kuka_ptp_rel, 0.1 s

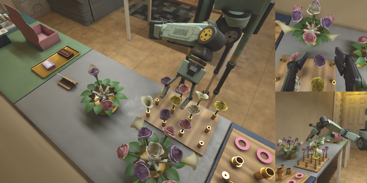R joints 77 90 -64 125 -117 97 50, 723 -182 228, 62 -30 -73, -24 -95 19, 72. Torso joints 574. Base. Camera 1098 -185 737, -57 -22 -79, -32 95 -3

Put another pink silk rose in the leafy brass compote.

PTP_REL {A1 -1.04, A2 -1.45, A3 -1.59, A4 2.84, A5 -3.17, A6 -0.32, A7 5.05}
